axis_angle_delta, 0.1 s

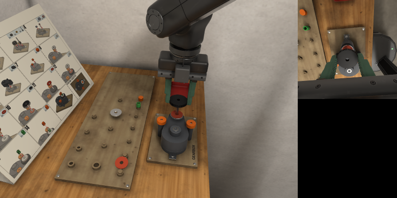R 505 3 106, 0 0 -100, -67 -74 0, 44. Camera 128 360 498, 65 -45 -61, -56 -83 2

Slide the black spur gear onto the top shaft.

position: 0.0 0.0 -0.5; rotation: 0.22 -0.97 0.03 0.1; gripper: 3.5
